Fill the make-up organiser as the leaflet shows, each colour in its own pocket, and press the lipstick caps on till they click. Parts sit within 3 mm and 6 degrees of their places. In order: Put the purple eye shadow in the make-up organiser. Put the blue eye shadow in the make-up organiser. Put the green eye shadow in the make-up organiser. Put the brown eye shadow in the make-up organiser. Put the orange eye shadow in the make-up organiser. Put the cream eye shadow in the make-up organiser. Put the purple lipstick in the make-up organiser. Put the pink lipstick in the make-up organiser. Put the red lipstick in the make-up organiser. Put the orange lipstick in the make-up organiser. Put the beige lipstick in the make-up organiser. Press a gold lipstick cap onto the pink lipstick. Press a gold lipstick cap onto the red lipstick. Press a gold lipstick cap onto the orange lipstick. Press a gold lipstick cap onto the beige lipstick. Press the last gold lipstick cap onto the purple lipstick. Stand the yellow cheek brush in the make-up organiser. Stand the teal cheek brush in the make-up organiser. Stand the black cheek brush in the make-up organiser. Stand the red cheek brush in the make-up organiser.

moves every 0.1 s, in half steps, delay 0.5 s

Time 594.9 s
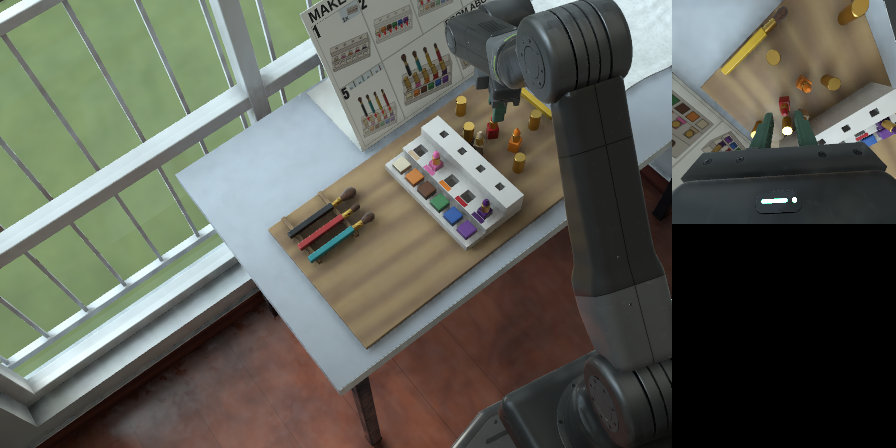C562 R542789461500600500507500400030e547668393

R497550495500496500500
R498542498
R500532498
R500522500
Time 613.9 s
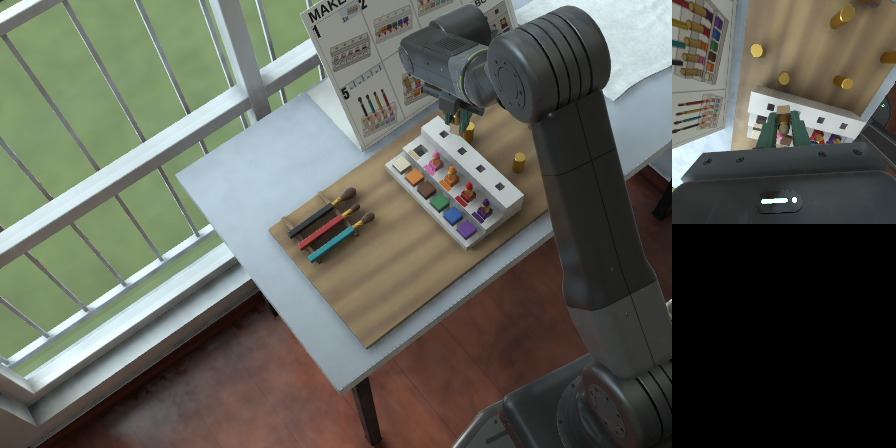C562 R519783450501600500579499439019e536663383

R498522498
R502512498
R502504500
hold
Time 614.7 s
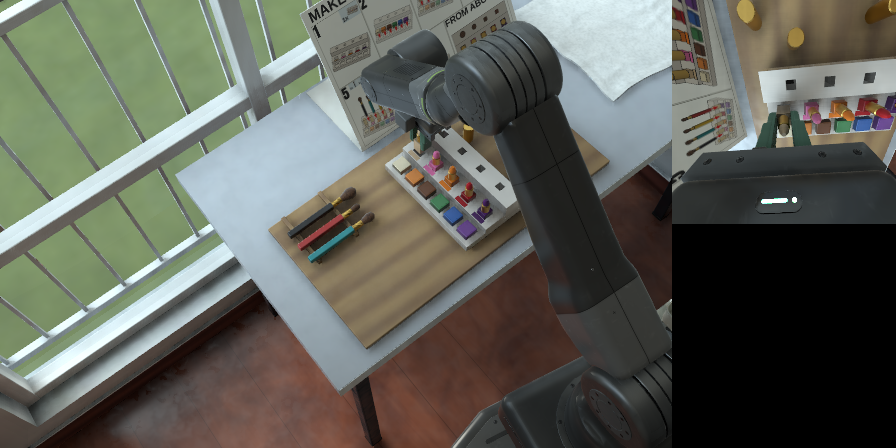C562 R507794450500600501561500421019e527670386

R501502496498500502500
R499504496
R499506496
R501508496
R502510498
R500510498
R500508498
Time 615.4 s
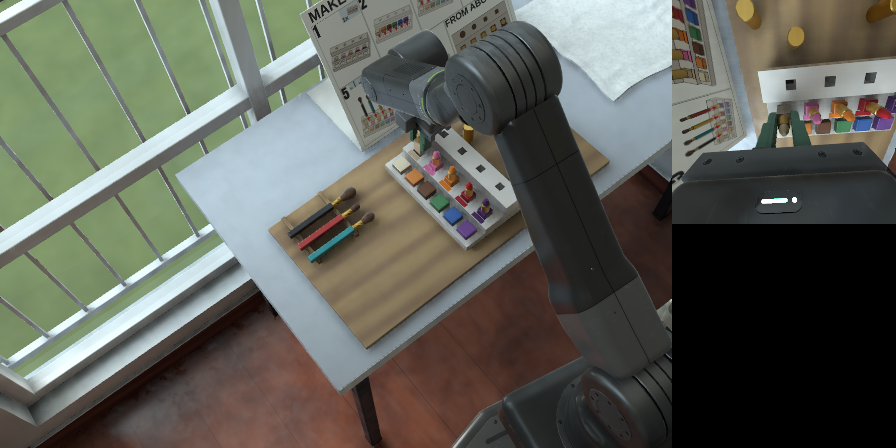C562 R507795449500600500561500421019e527671386

R500506498
R500506498
R500508498
R500508498
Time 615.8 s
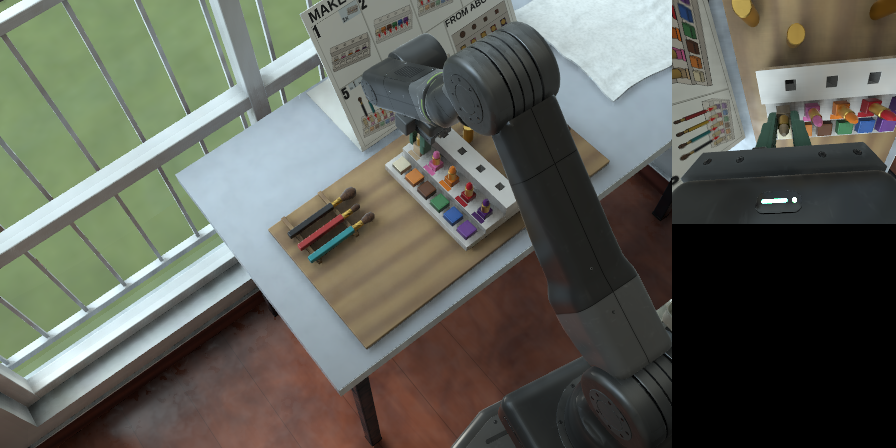C562 R507797449500600500561500421019e527672387

R500508498
hold
hold
hold
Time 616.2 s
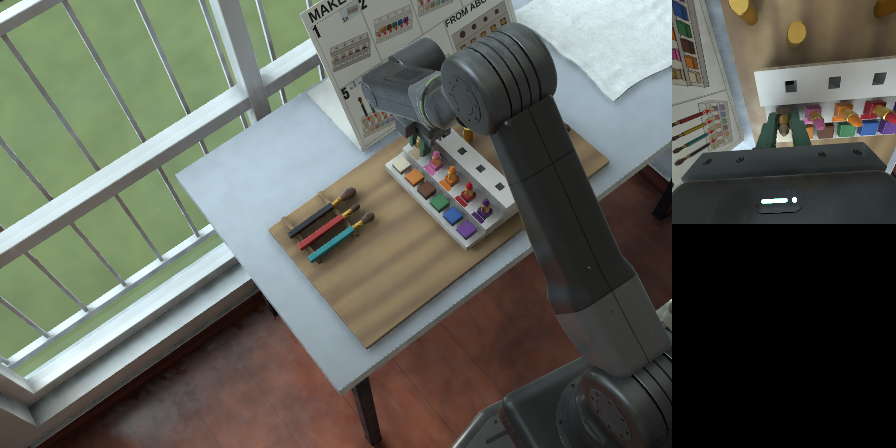C562 R507799449500600500561500421019e526673388

R500500498500500500510
R500500498500500500506
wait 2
R502498500
hold
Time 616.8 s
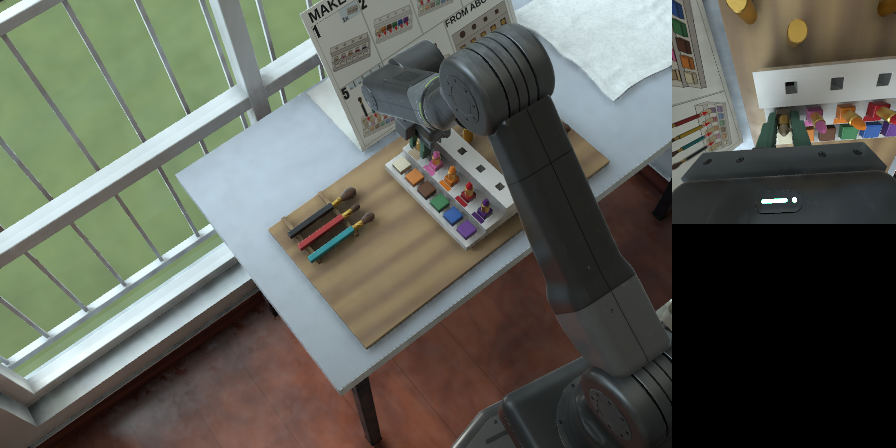C562 R507800449500600500561500421019e526674388

hold
hold
hold
hold
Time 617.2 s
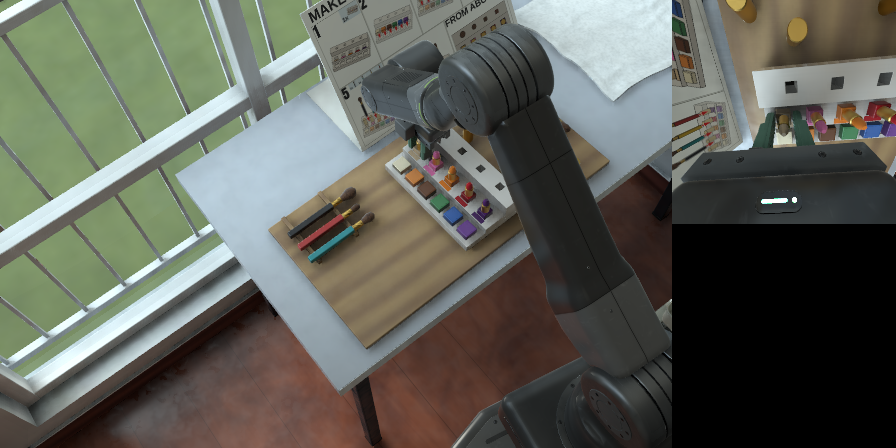C562 R507800449500600500561500421025e526674388

R500480498
R502460498
R508438501500498500500
R521430509500494500506
R551452523500484500500
R582486536500476500500
R591510541500474500500
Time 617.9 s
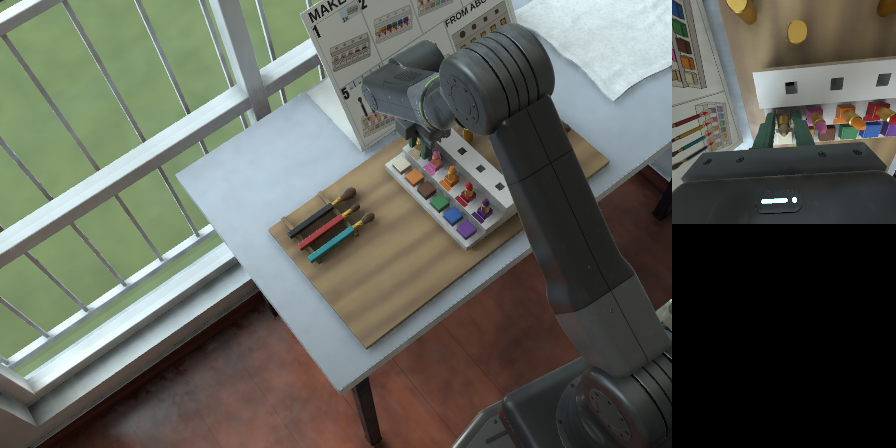C562 R507797449500600500561500421025e527671387

R582520538500476500500
R557528524500482500500
R535532513500490500500
R513528506
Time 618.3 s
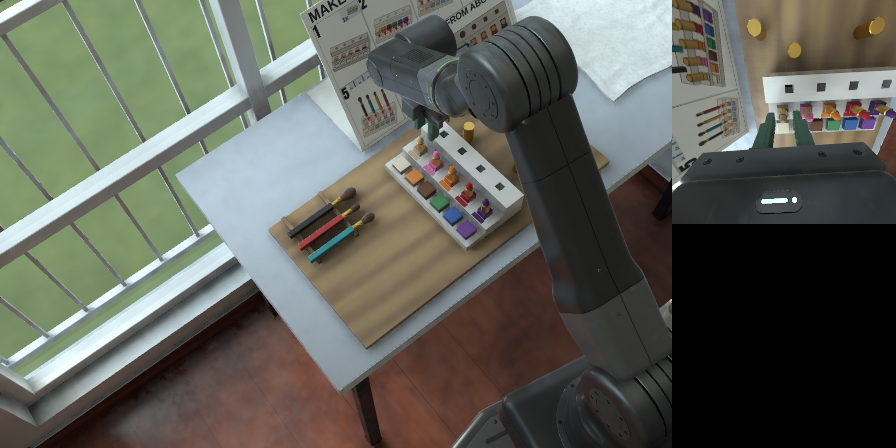C562 R514786452500600500567500426031e534667386

R504520503
R500512498
hold
R500500498
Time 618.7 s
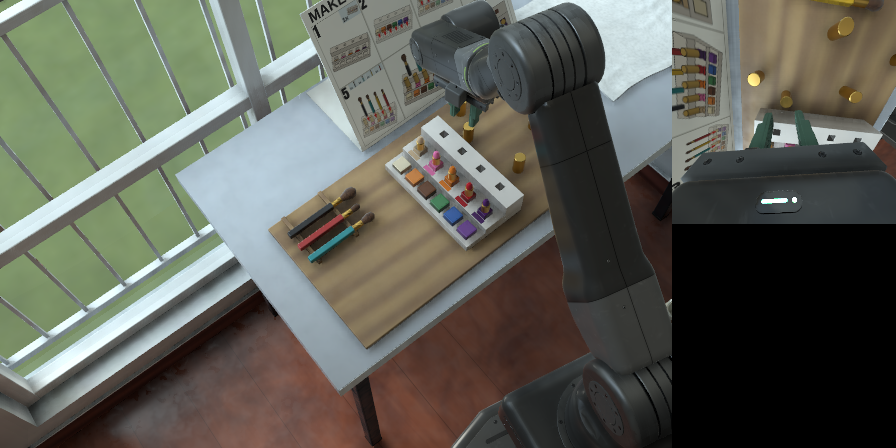C562 R529792459499600499578500437031e540671392

hold
hold
hold
R500512498
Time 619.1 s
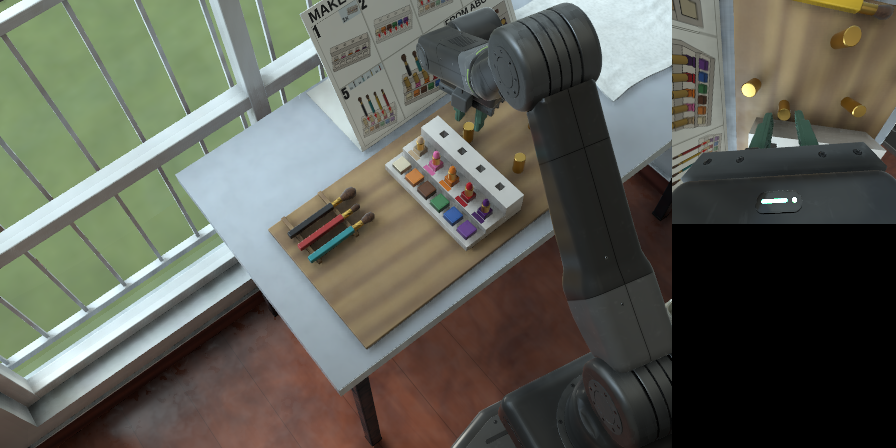C562 R530796460500600499578500438031e540672394

R498524498
R498530498
R500526498
R500516498
R500506498502500500500
R500502498
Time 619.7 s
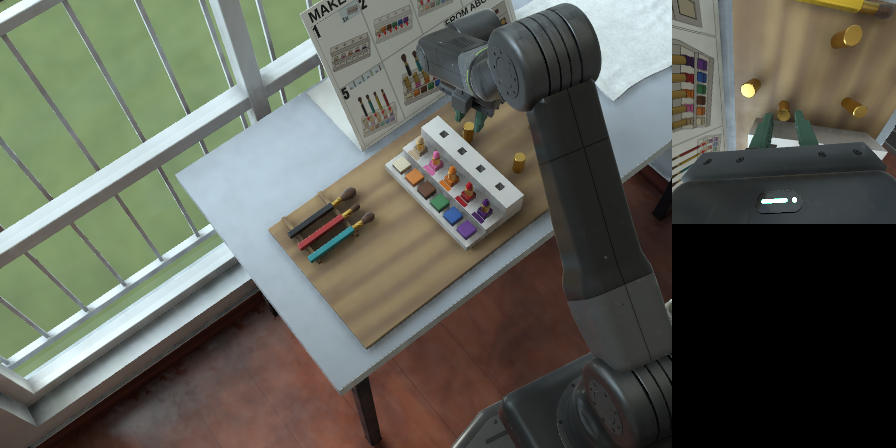C562 R530798460500600499578500438031e539674395

hold
hold
R500498498500500500469
hold
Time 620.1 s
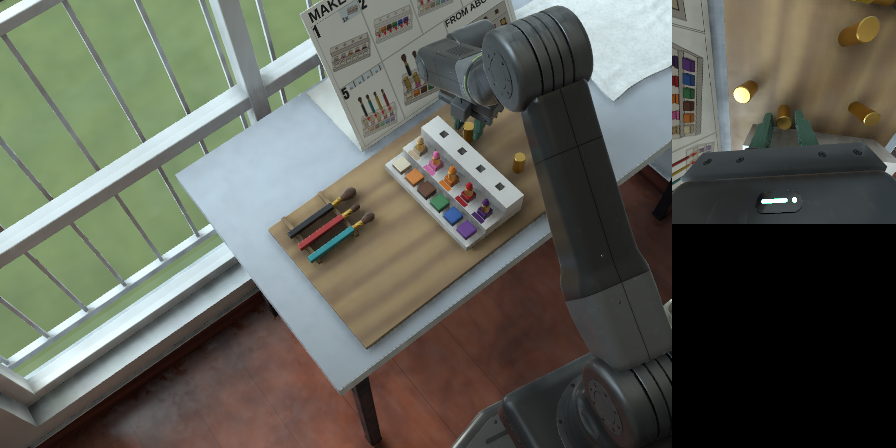C562 R530802460500600500578500438031e539676397

hold
hold
hold
hold
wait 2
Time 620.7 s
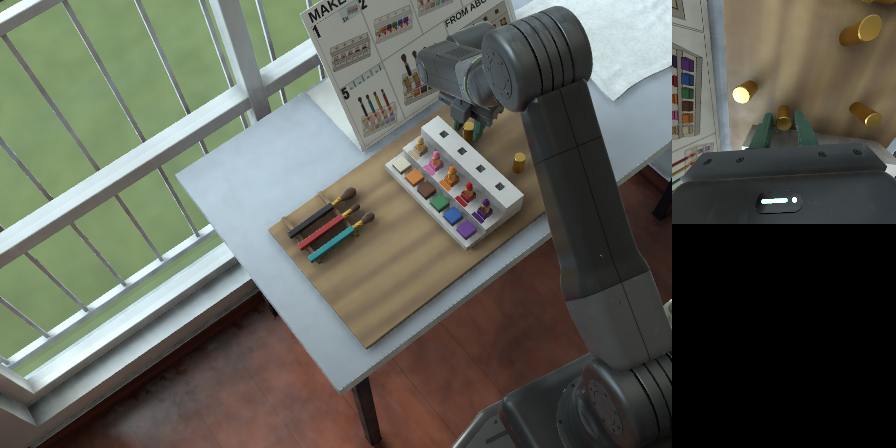C562 R530803460500600500578500438031e538676397

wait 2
R500482498
R500462498
R497436494
R490422486
R471422464500498500500
R453436443
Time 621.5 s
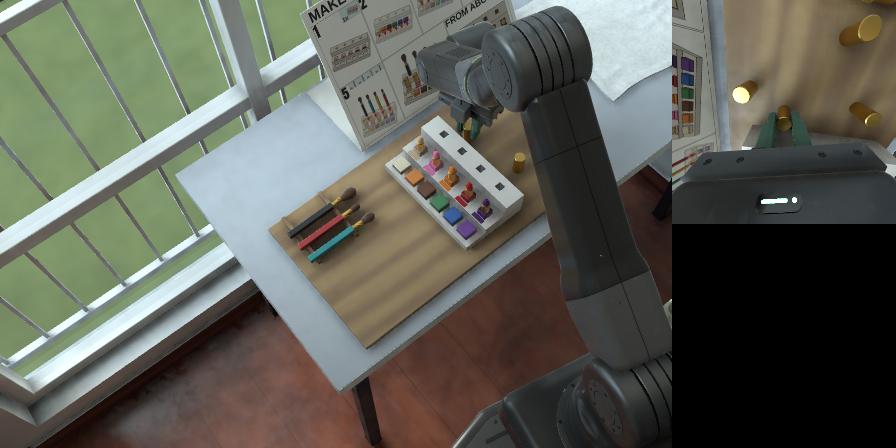C562 R530803460500600500578500438020e539676396

R443454433500498498500
R445470434
R455486445498498500500
R469498461
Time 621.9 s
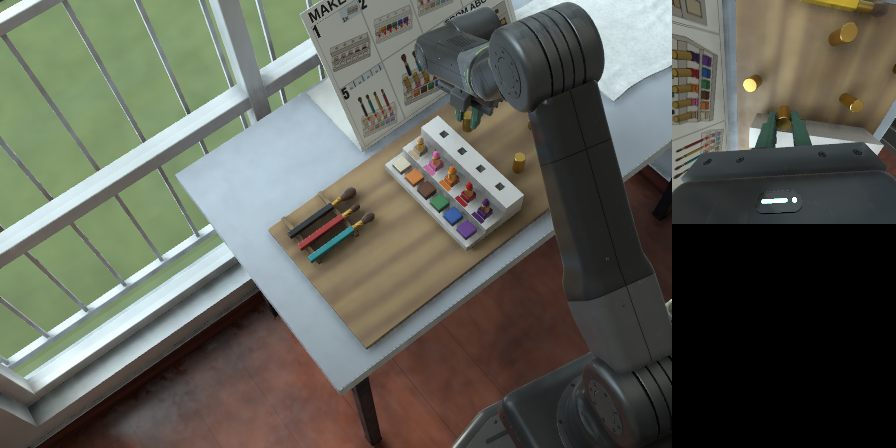C562 R529789458500600500578501438020e540666388

R485508480
R495514491
R500512498
R502506498
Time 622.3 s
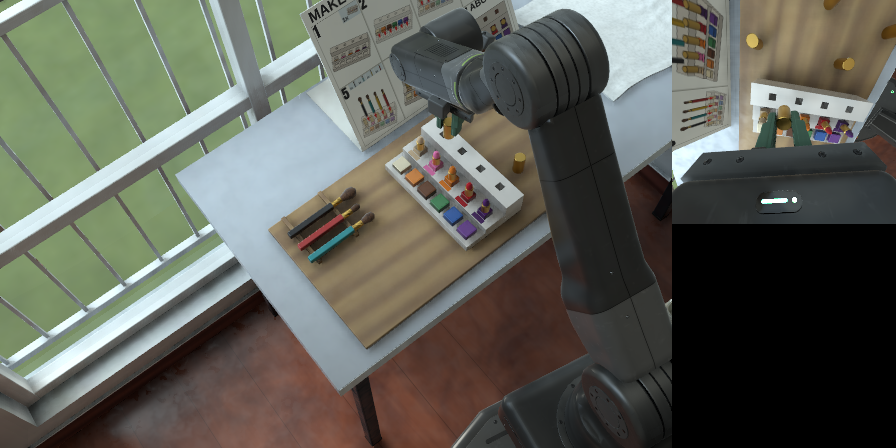C562 R517780444501600501579500439020e535659377

hold
hold
R500498500
hold
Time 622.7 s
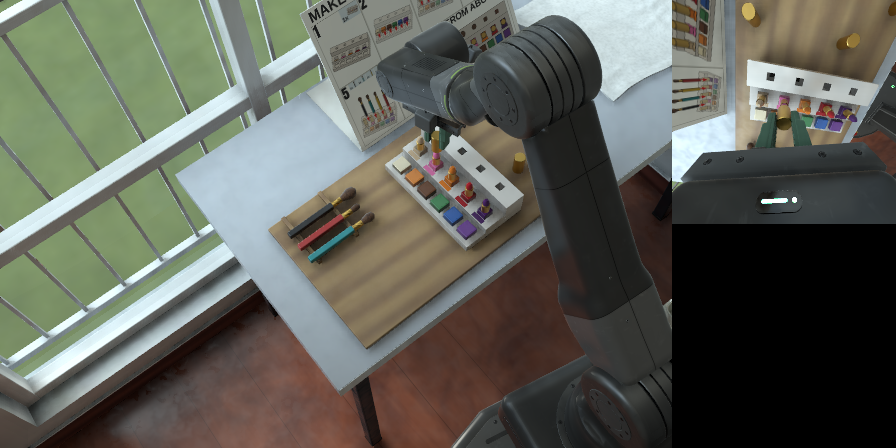C562 R514782441500600500579499439020e534660377

R500500498
R500504498502500500500
R498510498502500502500
R498516498
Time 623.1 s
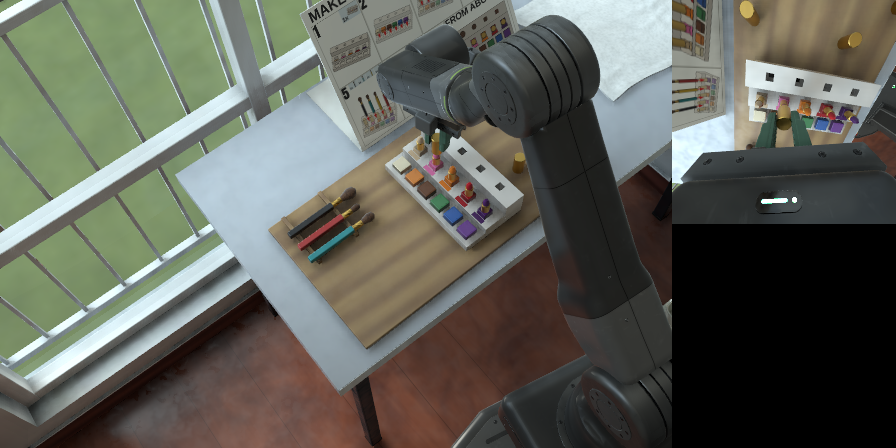C562 R514783441500600500579500439020e534660377

R500520498
R502522498
R502522498
R500522498
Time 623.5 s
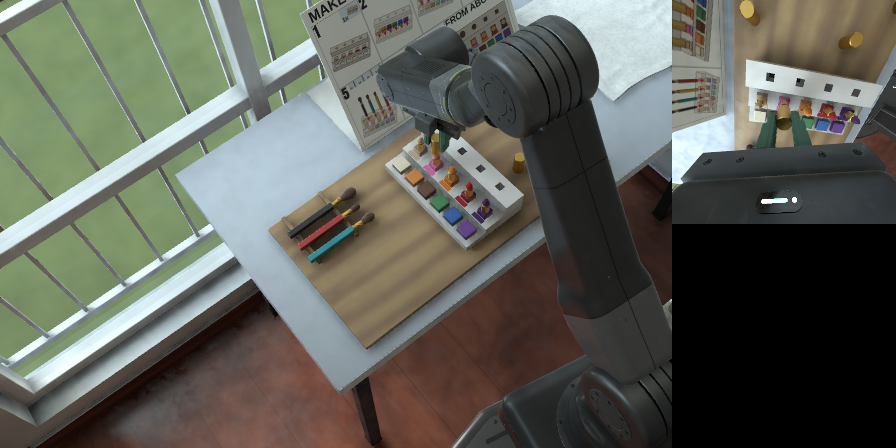C562 R514784441500600500579500439020e533660377

R500520498
R500518498
R502516498
R502514498
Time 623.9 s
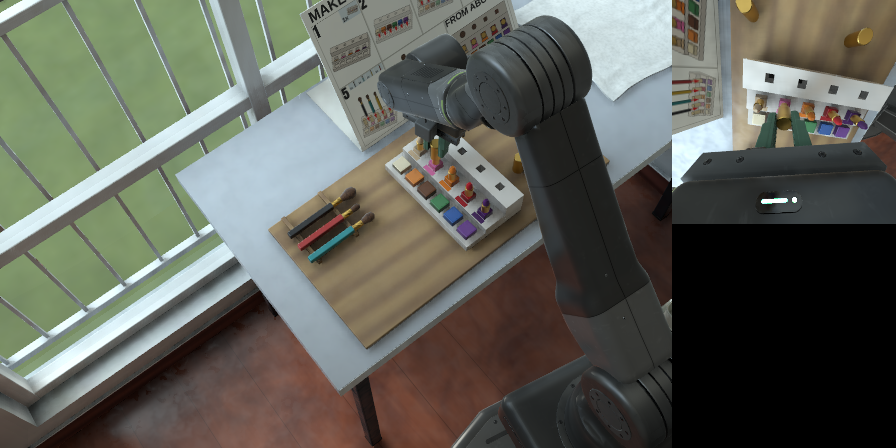C562 R514789441500600500579501439020e532662380

R500516498
R500508498
R500500498
R500498498
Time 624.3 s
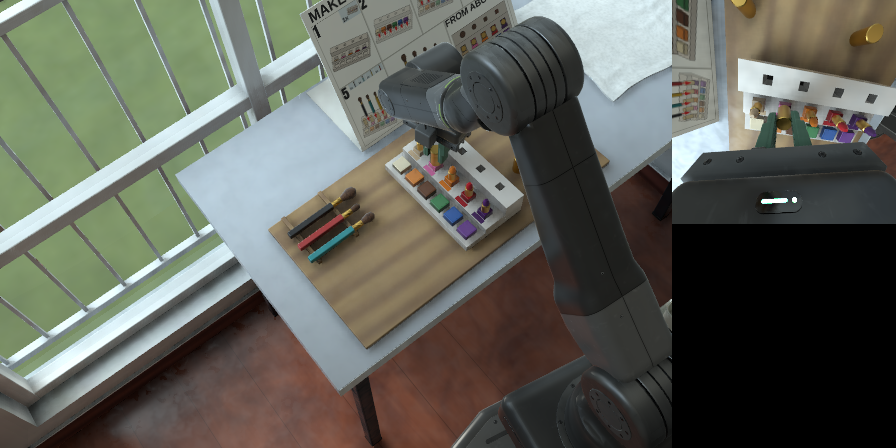C562 R514792440499600501579501439020e531664381

hold
hold
R502498498502500500510
R502498498500500500506
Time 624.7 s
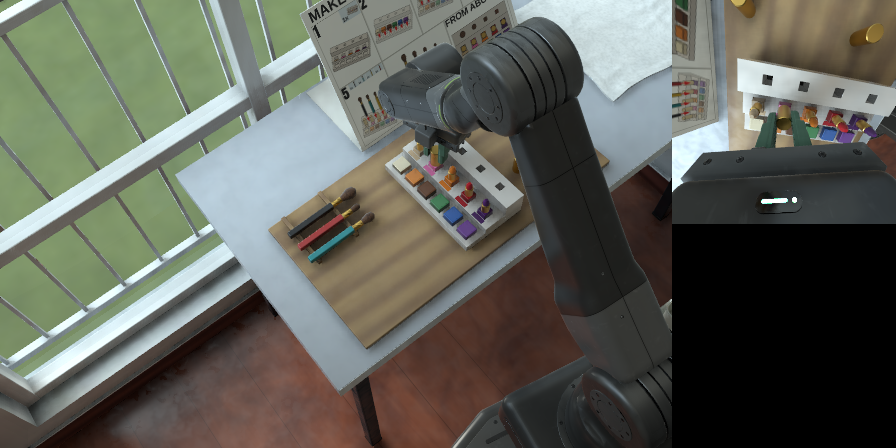C562 R514792440500600500579501439020e531664381

R500498500500500500500
hold
hold
hold
hold
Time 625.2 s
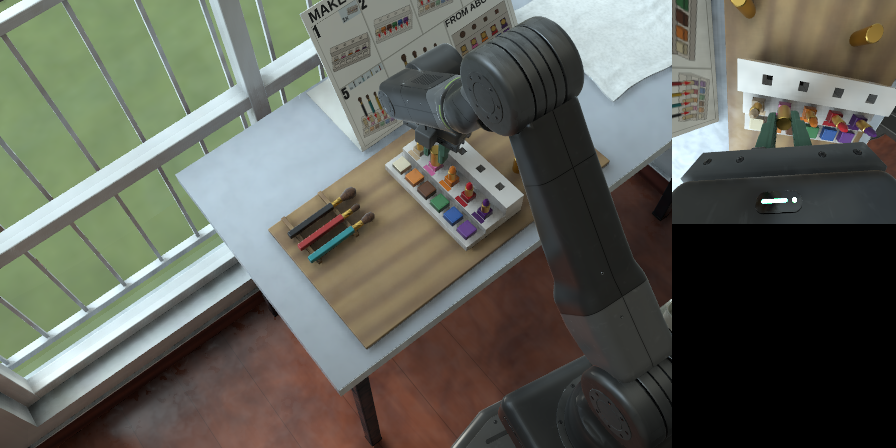C562 R514792440500600501579501439028e531664381

hold
R502482498
R504466499
R521454497500498500500
R542456500500496500505
R575474500500494500500
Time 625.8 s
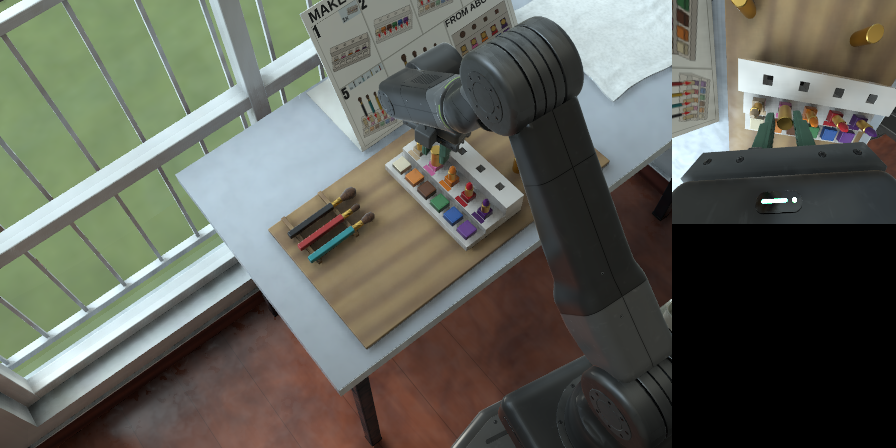C562 R513792441500600501579501439026e531664381

R595496501500492500500
R605510501498490500500
R605516501498490498500
R595524501500492498500
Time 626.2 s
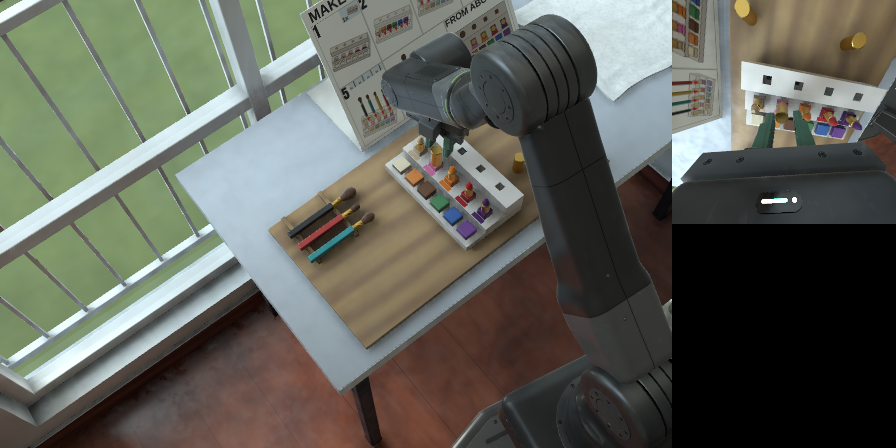C562 R518784440500600501580501440026e536659377

R581532499500492500500
R557536498500494500500
R535534499
R514528498
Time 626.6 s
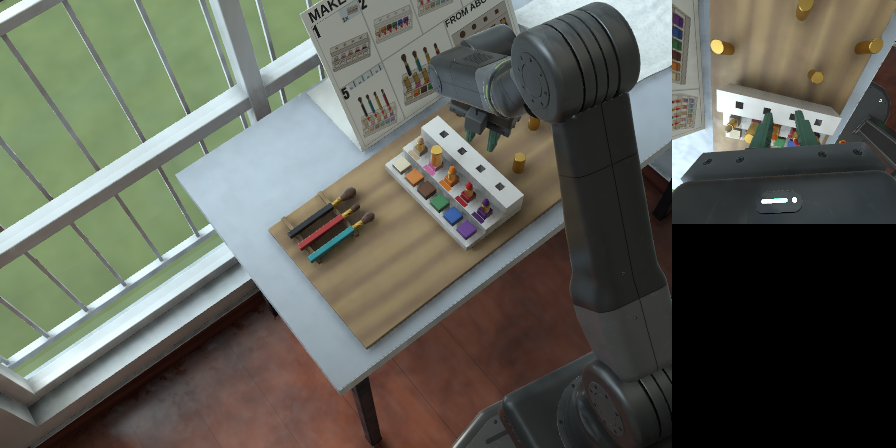C562 R539785441500600500584500446031e546657380

R504520499
R500512498
hold
hold
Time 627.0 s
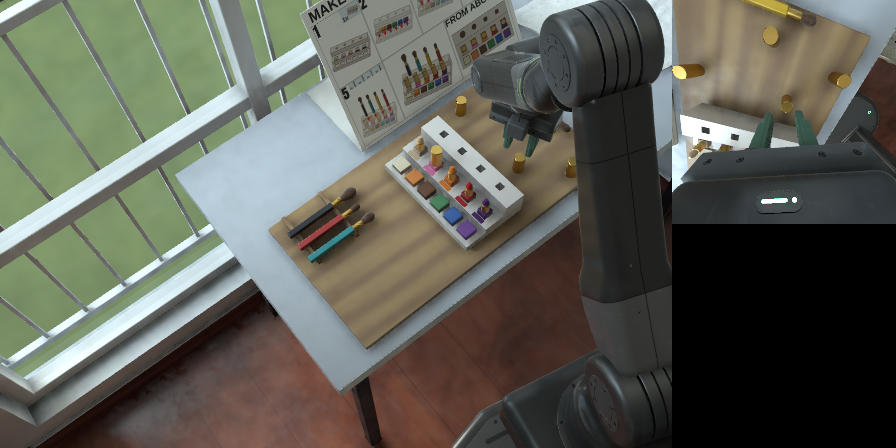C562 R552793441499600500586500450031e551660385

hold
R496502497
R495506495
R497514495500498498500
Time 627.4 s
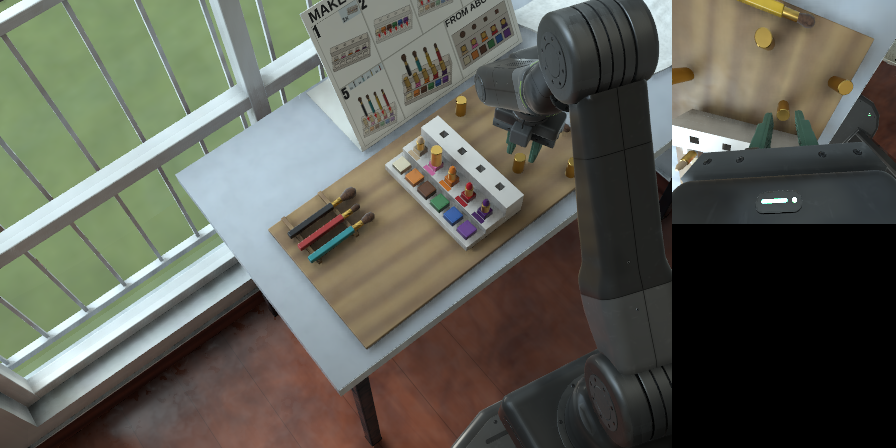C562 R553796441500600500586500449031e551662387

R499520496
R500524498
R500524498
R500516498
R500508498
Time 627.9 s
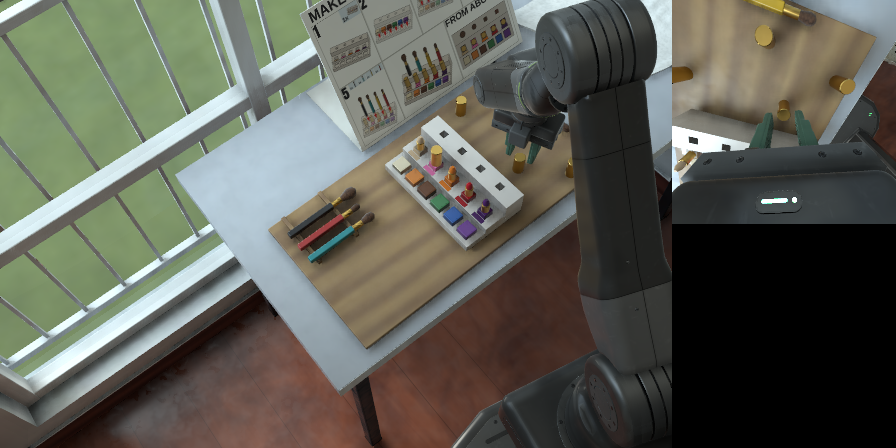C562 R552797441500600500586500450031e550663388

hold
hold
R500498500500500500469
hold
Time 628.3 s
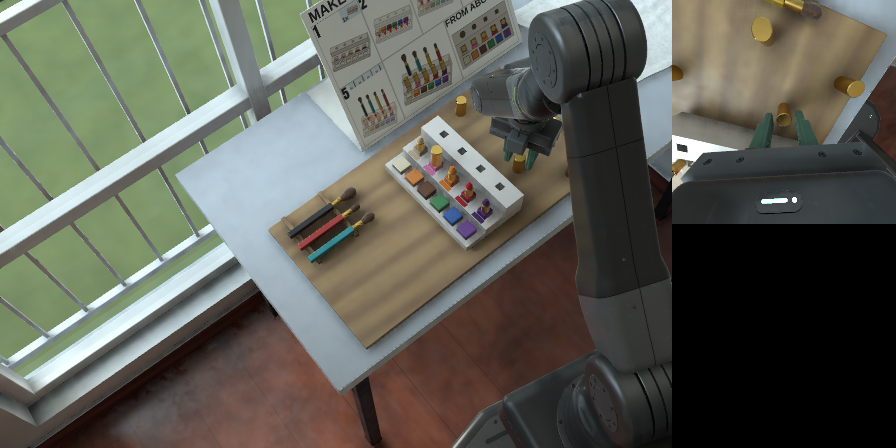C562 R552802440501600500587499450031e549665391

hold
hold
hold
hold
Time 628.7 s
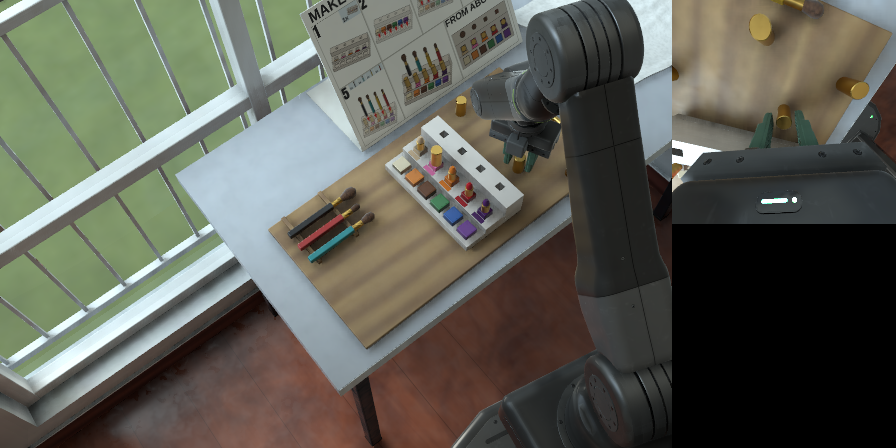C562 R552803441501600500587499450031e549666391

hold
hold
R500482498
R499460496
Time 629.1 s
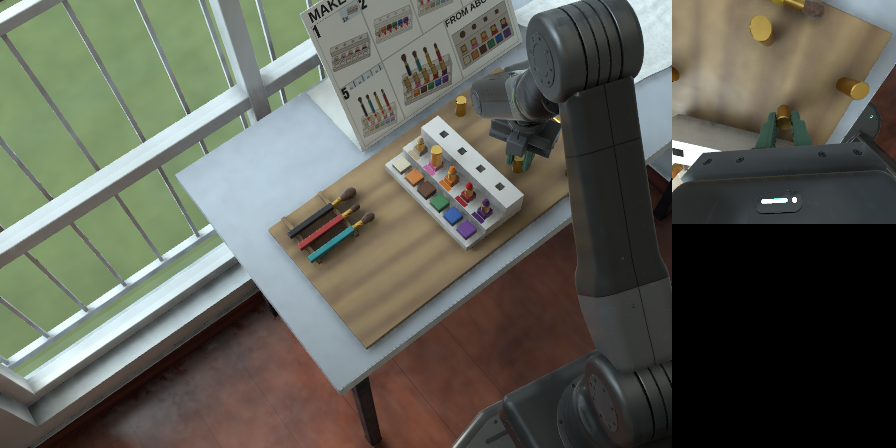C562 R552803441501600500587499450020e549666391

R486436486502498500500
R469424475502496500500
R447426460500492500500
R430440450498490502500
R423456445500488502500
R427470445500488502500
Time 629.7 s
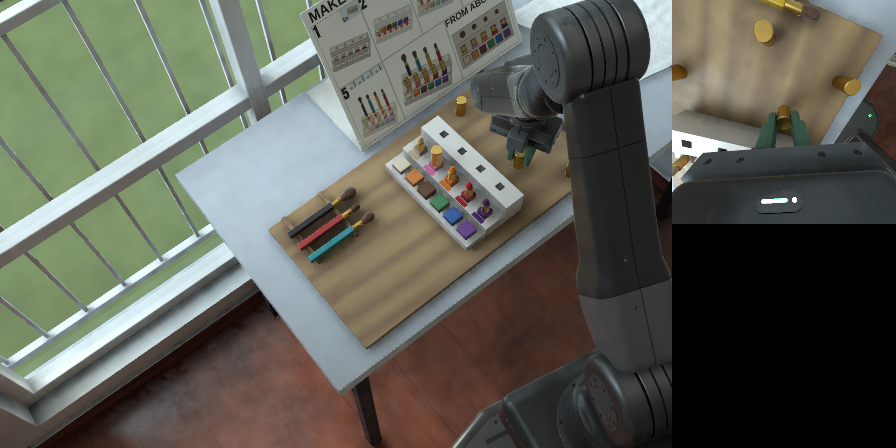C562 R551795440500600500587500451020e550661386

R440484455500492502500
R456496466498494500500
R478506483
R493512493
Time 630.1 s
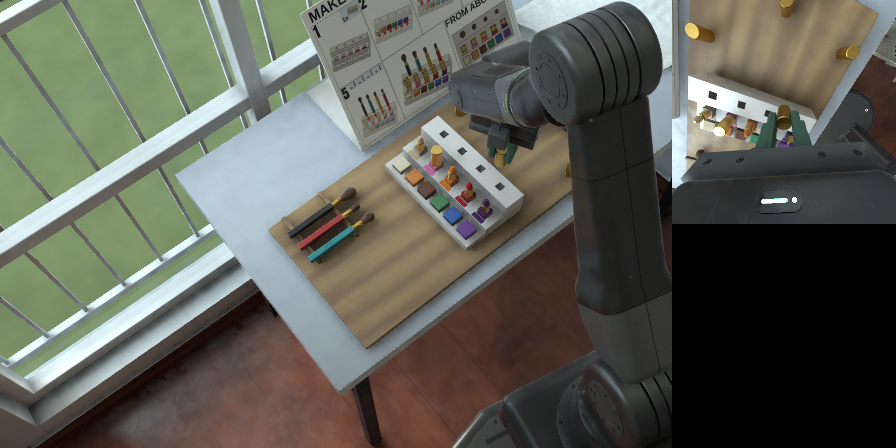C562 R537782430500600501590500457020e546652372

R500512498
hold
hold
hold
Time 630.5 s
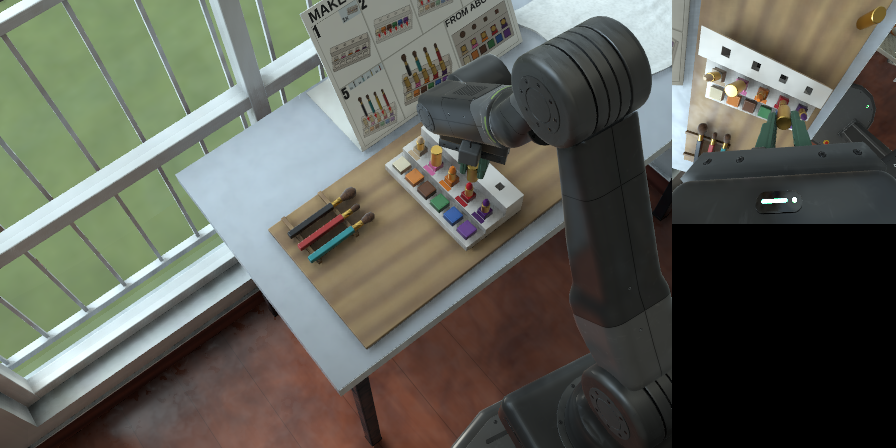C562 R527781423500600500592500461020e541650367

R500504498502500502500
R499510496
R501518496
R500524498
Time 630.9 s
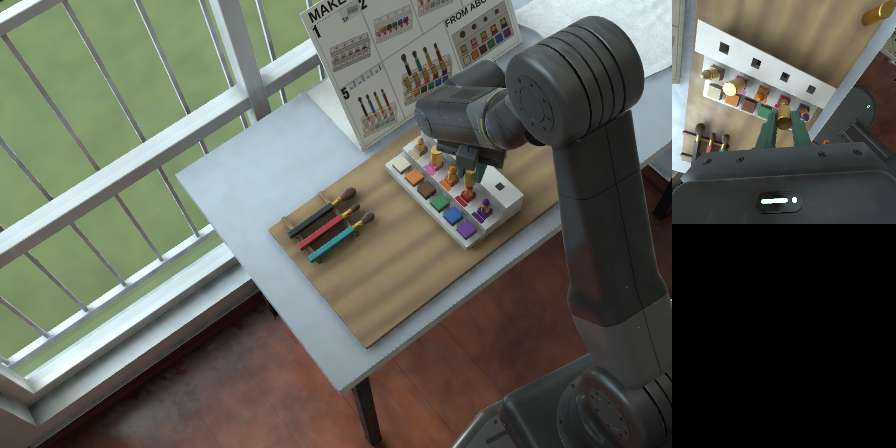C562 R527783423500600500592500461020e541651368

R500524500
R500522498
R502522498
R500520498
R500516498
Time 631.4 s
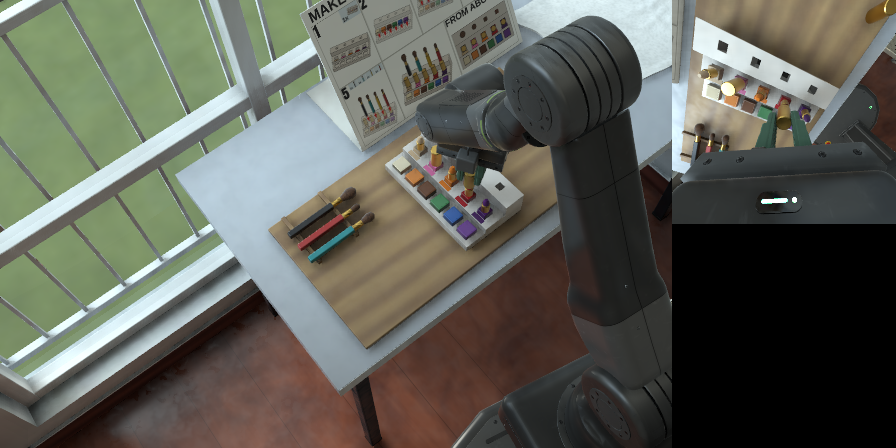C562 R527786423499600500592501461020e540652370

R500516498
R502514500
R502516500
R500508500
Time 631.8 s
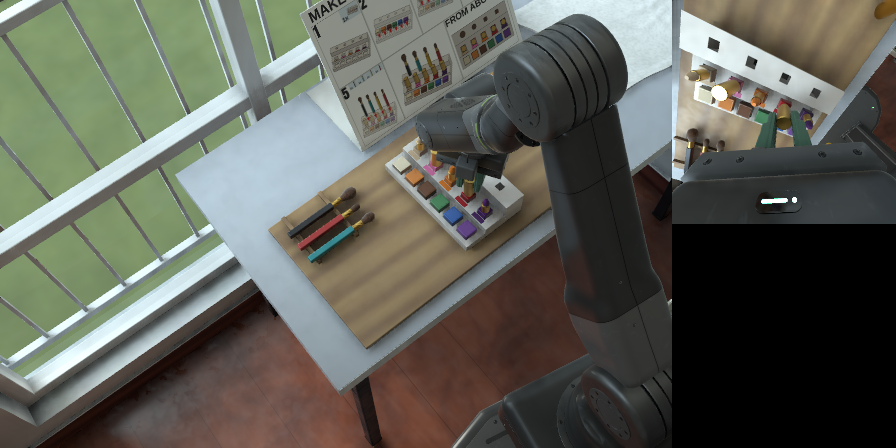C562 R527791423499600501592501461020e538655373

R500500498
hold
R500500498
hold
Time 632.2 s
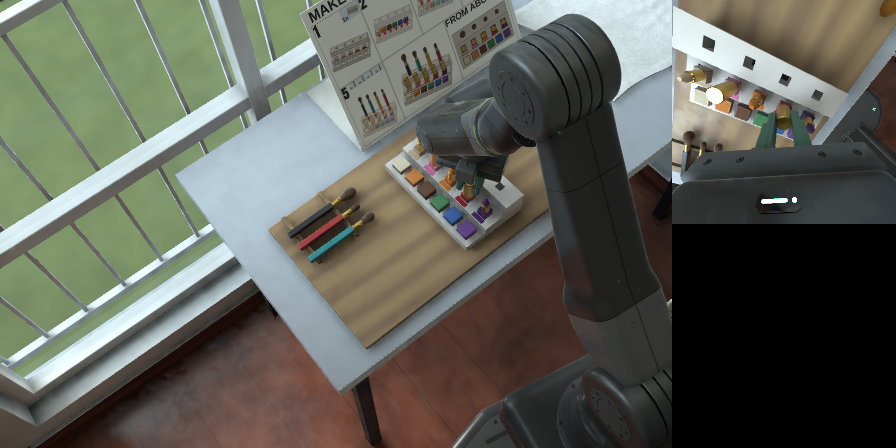C562 R527792423499600501592501461020e537656374

hold
R500500500500500500510
R500500500500500500506
hold
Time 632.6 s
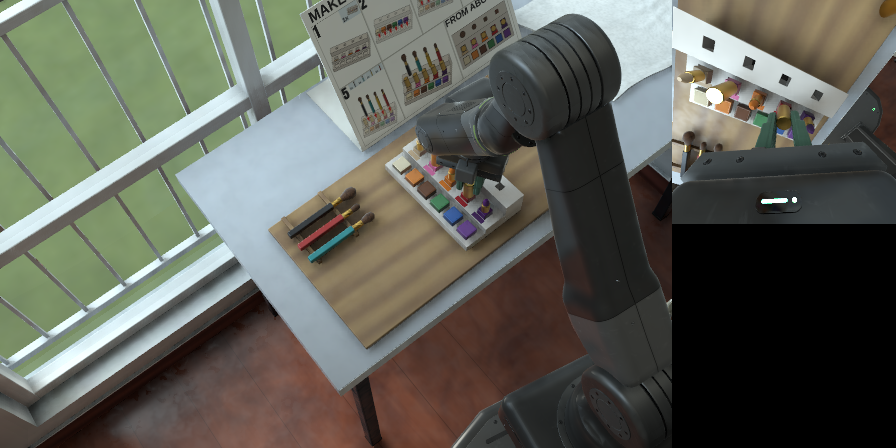C562 R527792423499600501592501461020e537655373

hold
hold
hold
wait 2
R500480498
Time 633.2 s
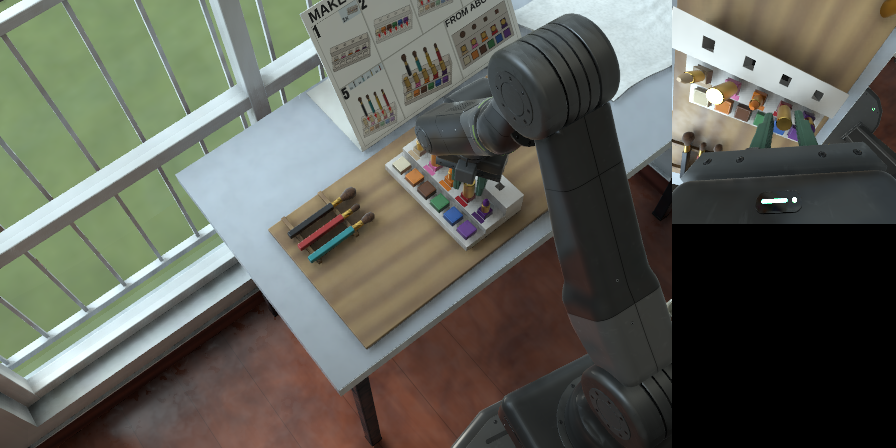C562 R527793423499600500592501461030e537656374

R504460501
R520452517500496500500
R537456540500492500505
R556474564500488500500
R568490580500486500500
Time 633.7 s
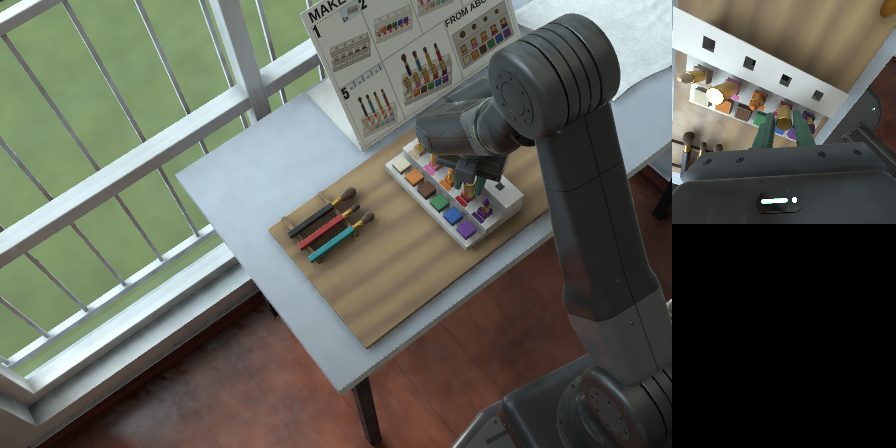C562 R527791423499600501592501461026e538655373

R575502587500484500500
R575506585500484498500
R573508585500484498500
R571512585500484498500
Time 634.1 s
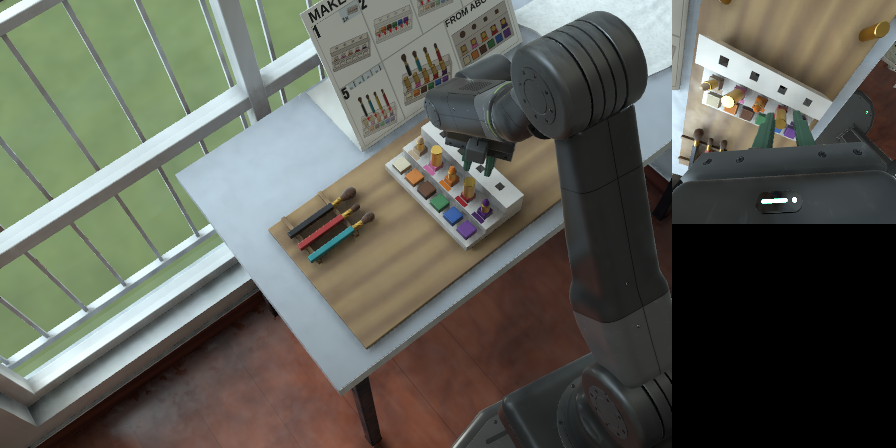C562 R534783431499600501594501466026e544652372

R568520578500486500500
R559528569500488500500
R538536544502492498500
R518540519502496498500
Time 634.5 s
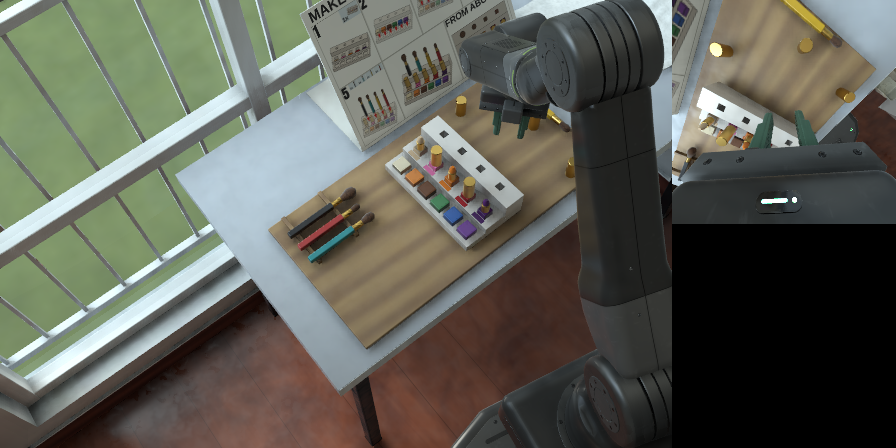C562 R550784450499600500597501478031e552659384

R504532503
R500522500
R498512498
hold
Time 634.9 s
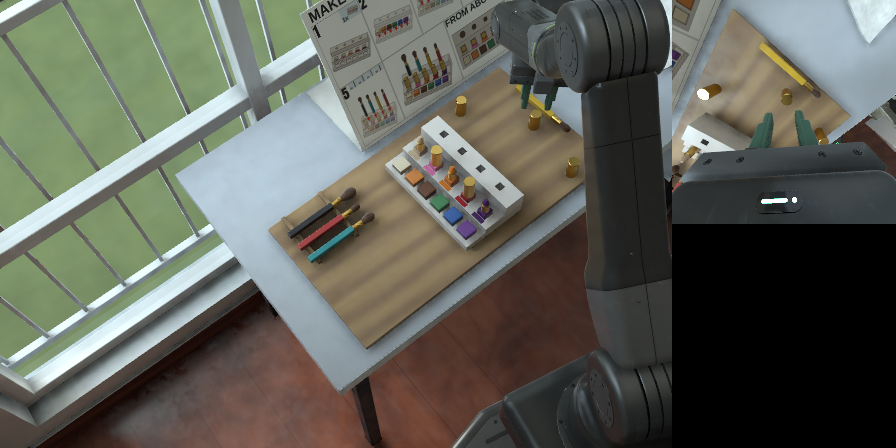C562 R562790464499600499599500486031e558669396

R500500498
hold
hold
hold
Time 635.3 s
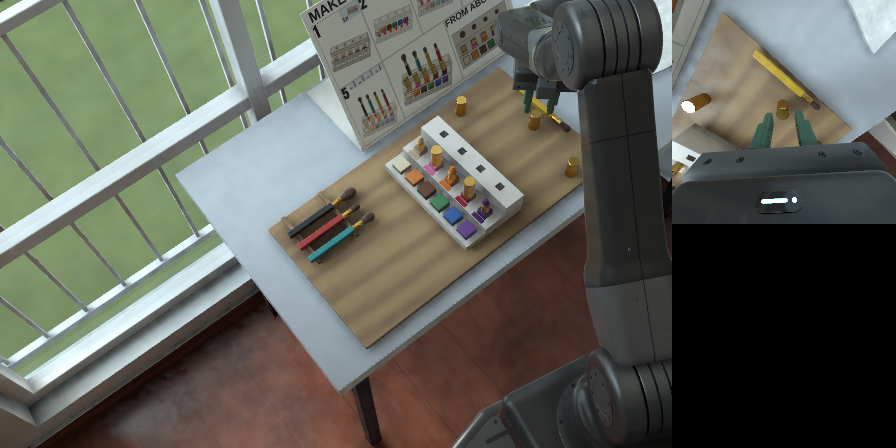C562 R563796465500600500599500487031e557672398

R496512497
R496524497
R496528497
R498524498
R500516498
R500508498
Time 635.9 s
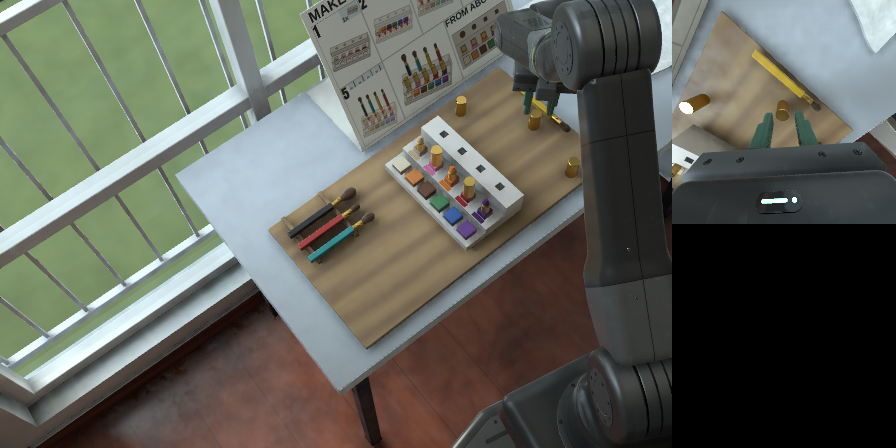C562 R563796465500600500599500487031e557673399

hold
hold
R500498498500498500469
hold
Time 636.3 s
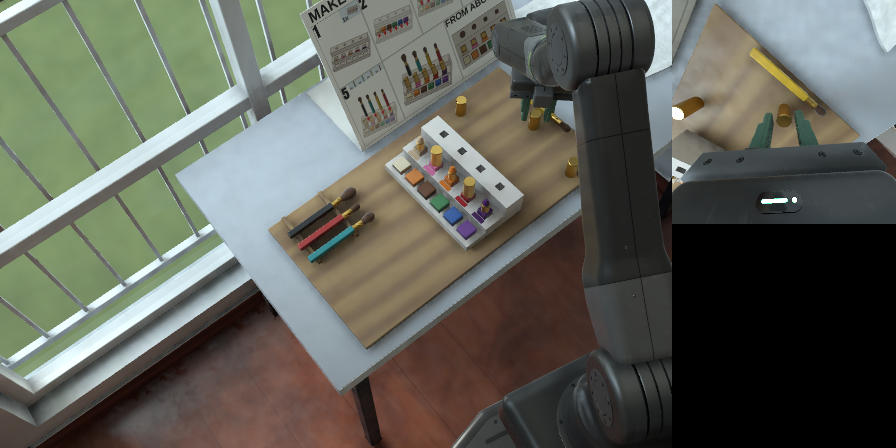C562 R562802465500600500599500487031e557676401

R500498498500500500500
hold
hold
hold
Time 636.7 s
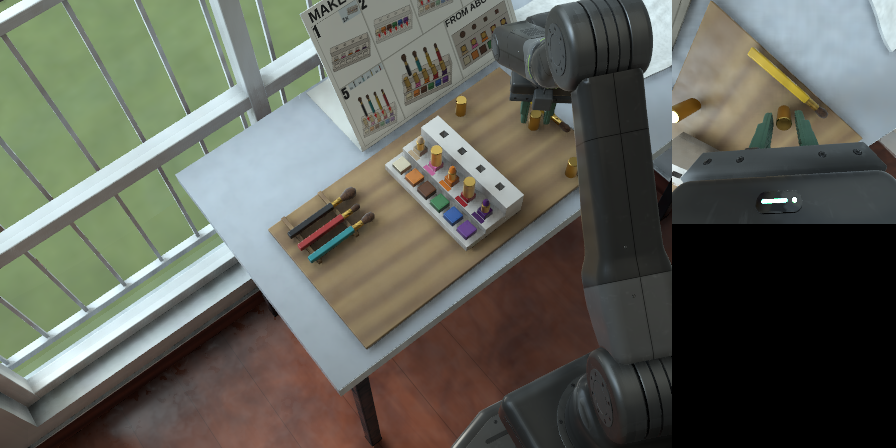C562 R562803465500600500599500487031e557676402

R497478495
R489456490500498500500
R467438473500494500500
R444436454500490500500
R424440439500486500500
